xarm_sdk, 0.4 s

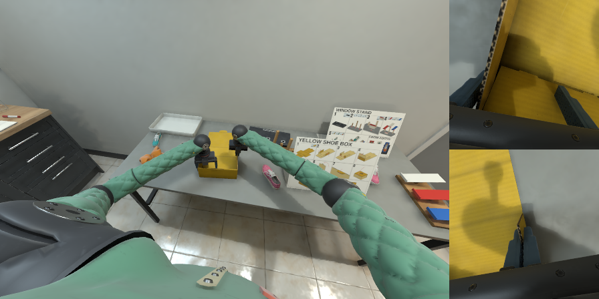R 795 196 864, 17 6 -98, 30 -96 -1, 2. L 635 338 842, -1 -6 -100, 43 -90 5, 100. Base. Head 21 45. Camera 139 34 1577, 66 25 -71, 36 -93 0
right.set_servo_cartesian([795.5, 196.2, 864.4, -179.5, -10.2, 17.1])
right.set_gripper_position(16)
left.set_servo_cartesian([634.9, 338.0, 842.0, 177.3, 2.2, 25.5])
left.set_gripper_position(773)
base.move(0.0, 0.0, 0.0)
head.move(20.9, 44.5)

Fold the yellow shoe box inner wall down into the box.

right.set_servo_cartesian([794.2, 195.9, 859.2, -179.3, -10.0, 17.0])
right.set_gripper_position(0)
left.set_servo_cartesian([624.0, 335.2, 808.1, 180.9, 4.9, 25.3])
base.move(0.0, -0.1, 0.0)
head.move(20.8, 44.5)
